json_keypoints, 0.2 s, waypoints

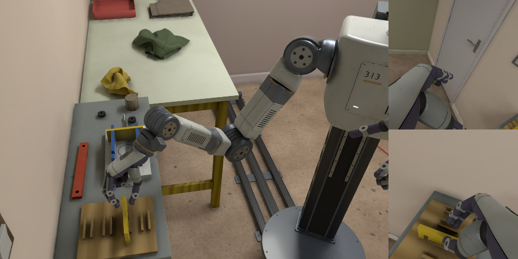R 545 -549 98, 40 18 -90, 56 -83 8, 22, tips 15 28 124, 24 65 125, 6 66 125, -10 40 66, -21 39 60. L 434 -48 358, 36 -75 -56, -91 -42 -2, 96, tips 15 12 123, 21 -106 124, 4 -106 125, -13 -107 122, -28 -104 102. Base. Camera 999 -171 811, -71 -29 -64, -38 92 1
{"right": {"points": [497.0, -571.1, 205.5, 533.5, -531.8, 96.1, 556.8, -566.4, 99.4], "thumb": [14.9, 28.4, 124.1], "index": [23.5, 64.8, 125.5], "middle": [5.9, 65.8, 125.3], "ring": [-10.0, 40.1, 66.3], "little": [-21.5, 39.1, 60.1]}, "left": {"points": [391.2, 42.0, 425.2, 381.2, -71.6, 356.2, 486.7, -23.4, 359.1], "thumb": [15.0, 12.0, 123.1], "index": [21.1, -105.6, 124.2], "middle": [4.0, -106.2, 125.3], "ring": [-12.6, -106.9, 121.5], "little": [-28.2, -104.4, 102.2]}, "base": [0.0, 0.0, 0.000]}

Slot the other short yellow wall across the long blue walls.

{"right": {"points": [502.1, -570.6, 192.4, 537.8, -530.4, 83.1, 561.6, -563.5, 86.4], "thumb": [14.8, 28.3, 124.1], "index": [23.6, 65.0, 125.5], "middle": [5.9, 65.8, 125.2], "little": [-20.8, 39.3, 59.6]}, "left": {"points": [390.9, 42.1, 425.3, 380.9, -71.6, 356.4, 486.4, -23.4, 359.3]}, "base": [0.1, 0.1, 0.000]}
